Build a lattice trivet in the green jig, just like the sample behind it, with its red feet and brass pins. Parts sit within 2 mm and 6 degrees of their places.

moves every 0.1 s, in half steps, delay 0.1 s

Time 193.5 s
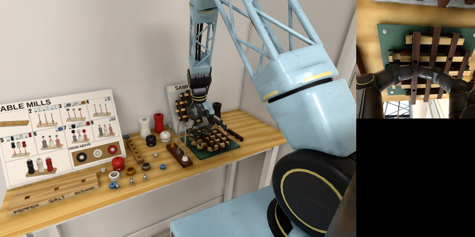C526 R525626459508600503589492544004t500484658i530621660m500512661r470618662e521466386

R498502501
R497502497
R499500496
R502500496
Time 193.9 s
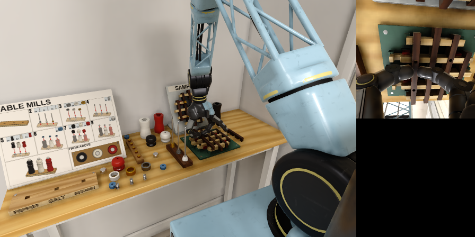C526 R525626458508600503589492544004t500485658i530621660m500512661r470619662e522466386

hold
R503502497
R504502499
R506502500
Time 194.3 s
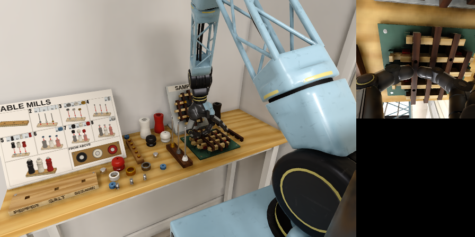C526 R525626458507600503589492544004t500485658i530621660m500512661r470619662e522465386

R504502502
R501502502
R500500503
R498500501
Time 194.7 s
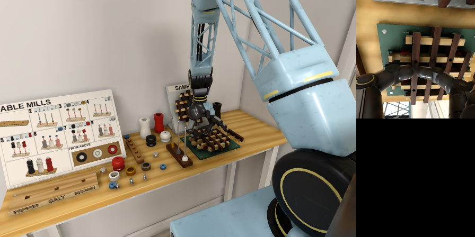C526 R525626458507600502589492544004t500485658i530621660m500512661r470619662e522466386

R499500498
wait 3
R500500500
R500502500
R500504500
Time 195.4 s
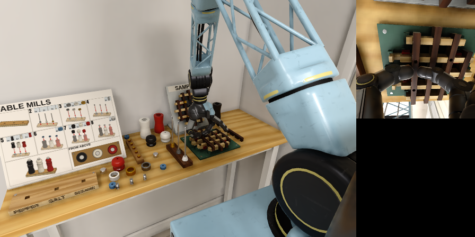C526 R525627458508600503589492544004t500485658i530621660m500512661r470619662e522466386

R500506500
R500508500
R500510500
R502508499
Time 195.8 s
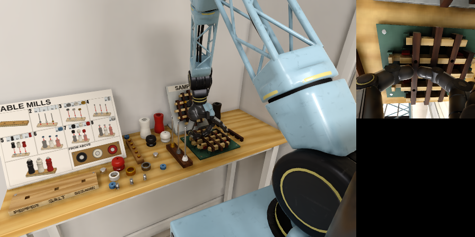C526 R525628458508600503589492544004t500485658i530621660m500512661r470619662e521466387

hold
R500500500
hold
R500500500
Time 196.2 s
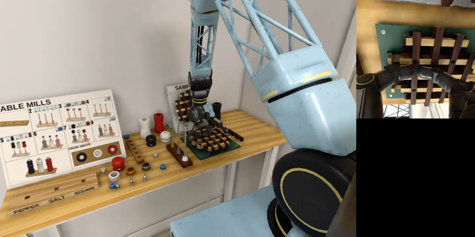C526 R525629458507600503589492544004t500485658i530621660m500512661r470619662e521467387

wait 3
Rt500507496i500502498m500489494r500503498
Rt500502499i500501500m500497499r500501500
Rt500499500i500500501m500501500r500499500
Ri500498501
Rt500498500i500499500m500502500
Rt500498500m500502500
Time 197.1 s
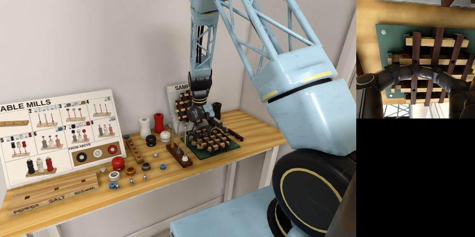C526 R525629458508600503589492544005t500484658i530621660m500512661r470618662e521467387

Rt500496500i500501499m500504500r500501499
Rt500498500i500502499r500503499
Ri500502498
Ri500503498r500503498
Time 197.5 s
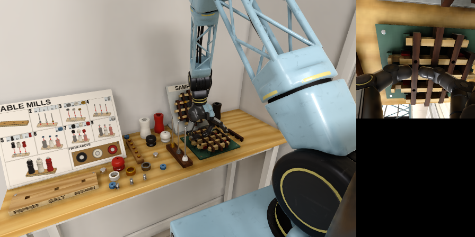C526 R525629458508600503589492544011t500481658i530622659m500516661r470619661e521467387

Rm500500499r500503498
Rr500503497
hold
hold
